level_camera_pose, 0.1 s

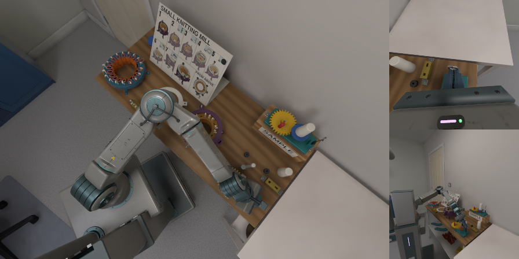R 244 837 -82, 59 73 -34, -50 0 -86, 2. Base. Camera 937, -2 96 27, 100 2 0
R561709230559573466450500414002 B500500500

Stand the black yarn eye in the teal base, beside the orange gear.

R561711230559573465450500414000
